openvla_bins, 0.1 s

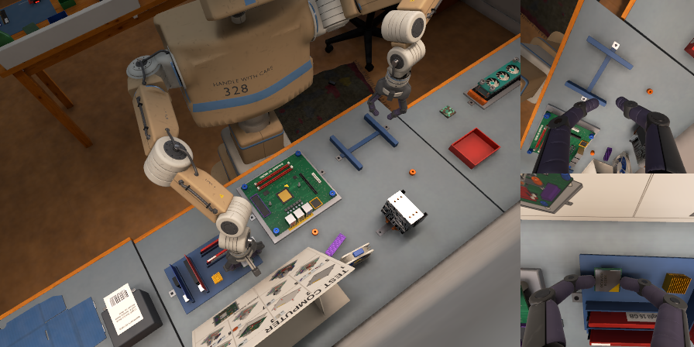R -43 267 1059, 8 46 88, -84 52 -19, 33, tips 0 -24 130, 0 25 130. L 377 -182 1053, 8 47 88, 92 30 -24, 24, tips 0 21 146, 0 -20 146. Base. Camera 1866, -8 -47 -88

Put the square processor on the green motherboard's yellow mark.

128 128 128 128 128 128 67 128 127 128 128 128 128 128 128 128 128 128 128 49 128 128 128 128 128 128 128 128 128
